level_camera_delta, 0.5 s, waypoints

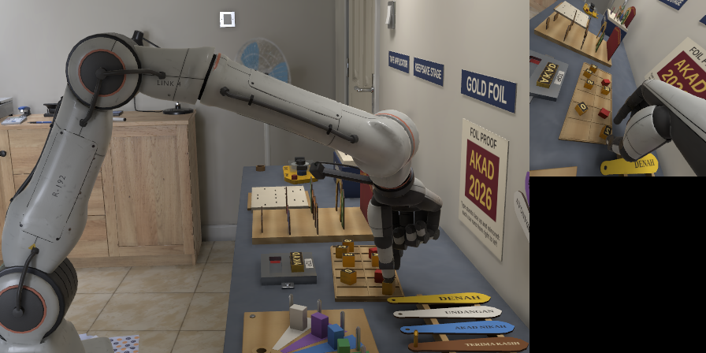R 214 435 1101, 2 100 5, 42 -6 91, 13, tips 21 42 176, 22 91 177, 9 62 104, -14 57 93, -30 56 84. Base. Camera 1298, -1 23 97, 100 3 0

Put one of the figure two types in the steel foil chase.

R496511503500499500499t501501500i500498500m500500501r499500500l500500501 B500500500
